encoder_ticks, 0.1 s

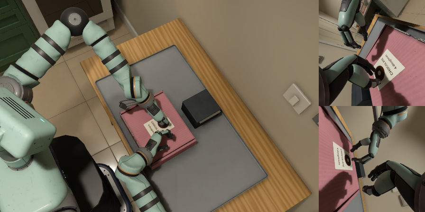R joints 51 48 -63 138 21 -98 78, 455 -87 130, 65 -13 -75, 67 57 48, 24, tips 13 20 105, 18 57 105, 4 58 105. L joints 105 48 -108 109 67 -27 29, 488 18 93, 31 6 -95, -20 98 -1, 21, tips 13 -23 105, 18 -57 105, 4 -56 105. Torso joints 249. Base. Camera 247 -359 1192, 22 35 -91, 87 -50 1
2628,2598,1331,3619,2290,930,2936,24,13,20,105,18,57,105,4,58,105,3247,2594,820,3293,2807,1739,2382,21,13,-23,105,18,-57,105,4,-56,105,249,0,0,2048

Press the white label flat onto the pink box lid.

2654,2757,1320,3627,2265,1197,2860,25,13,21,105,17,58,106,4,58,105,3222,2600,839,3320,2766,1709,2424,20,13,-23,104,18,-56,105,4,-56,105,249,0,0,2048
